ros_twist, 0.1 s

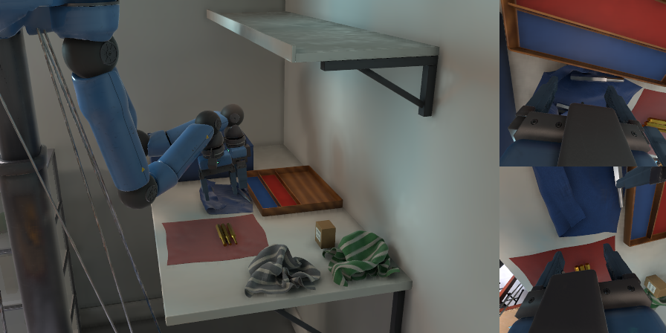R 414 47 79, 13 -1 -99, 99 -8 13, 76. L 513 188 57, 8 0 -100, -2 -100 0, 92. Base. Camera 71 -1374 709, 28 90 -35, 95 -30 -1

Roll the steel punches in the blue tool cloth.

right_twist: {linear: {x: 0.023, y: -0.048, z: 0.000}, angular: {x: -0.01, y: 0.04, z: 0.04}}
right_gripper: {position: 0.066}
left_twist: {linear: {x: 0.001, y: -0.005, z: 0.001}, angular: {x: -0.06, y: -0.06, z: 0.62}}
left_gripper: {position: 0.080}
cmd_vel: {linear: {x: 0.000, y: 0.000}, angular: {z: 0.00}}
